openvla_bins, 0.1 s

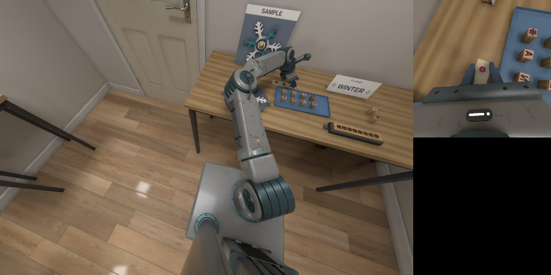R 515 -324 818, 64 31 70, 6 89 -45, 32. Base. Head 14 63. Camera 1407, 0 -45 -89

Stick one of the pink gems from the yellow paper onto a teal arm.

128 128 128 128 128 128 75 128 128 128 128 128
